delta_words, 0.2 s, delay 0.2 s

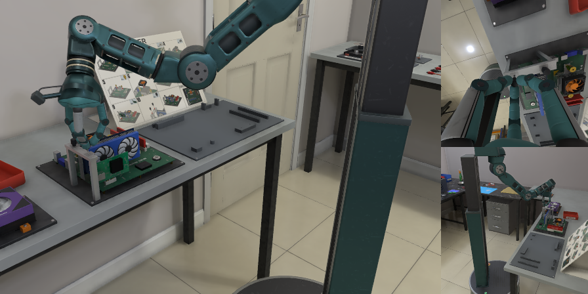R -302 427 915, 0 100 0, -3 0 100, 9, tips 0 -13 152, 11 6 152, -11 6 152. Base. Camera 579, 1 43 90, 100 -2 0

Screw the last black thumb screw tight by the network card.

R down 5 away 2 tipaway 0 close 9t500508496i488494493m512493493 B500500500
